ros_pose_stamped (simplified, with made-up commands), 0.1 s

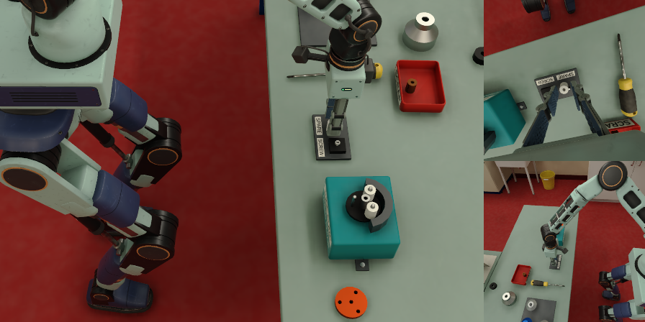R 526 -60 805, -1 0 -100, -1 100 0, 32. Base. Camera 337 -857 1891, 1 54 -84, 100 0 1
pose: {position: {x: 0.5256, y: -0.0604, z: 0.8049}, orientation: {x: 0.005, y: -1.000, z: 0.002, w: 0.005}}
gripper: {position: 0.0321}
base: {forward: 0.0000, left: 0.0000, turn_left: 0.000}

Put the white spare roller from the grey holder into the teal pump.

pose: {position: {x: 0.5255, y: -0.0605, z: 0.8051}, orientation: {x: 0.005, y: -1.000, z: 0.002, w: 0.005}}
gripper: {position: 0.0001}
